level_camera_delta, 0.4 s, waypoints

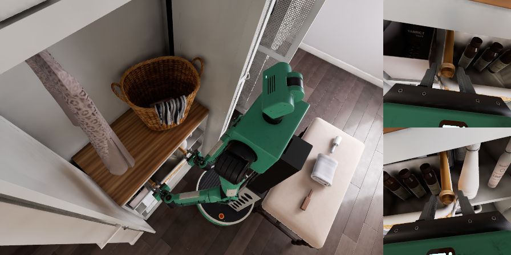R 3 1454 581, -65 49 58, 67 0 74, 45. L -216 1454 343, -63 50 59, 68 0 73, 45. Camera 1636, 3 87 49, 100 -3 0

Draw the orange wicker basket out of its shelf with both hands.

R487500511 L487500511
